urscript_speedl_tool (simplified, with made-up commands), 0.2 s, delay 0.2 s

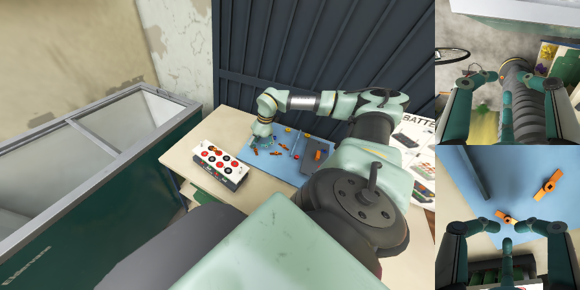R 194 516 481, 1 100 0, 11 0 -99, 27, tips 0 -22 132, 18 11 133, -19 11 133. L -485 326 13, 0 100 -1, -5 1 100, 39, tips 0 28 147, 24 -14 147, -24 -14 147. Base. Head -37 47. Camera 1390, 0 73 68, 100 0 0

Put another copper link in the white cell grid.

right: speedl(in_tool([0.000, -0.001, 0.067, 0.00, 0.00, 0.00]), a=5)
right: rq_move(198)
right: set_thumb([0.000, 0.000, 0.000])
right: set_index([0.000, 0.000, 0.000])
right: set_middle([0.000, 0.000, 0.000])
left: speedl(in_tool([0.000, 0.000, 0.000, 0.00, 0.00, 0.00]), a=5)
left: rq_move(185)
left: set_thumb([0.000, 0.000, 0.000])
left: set_index([0.000, 0.000, 0.000])
left: set_middle([0.000, 0.000, 0.000])
set_base([0.000, 0.000, 0.00])
set_head([0.00, 0.00])
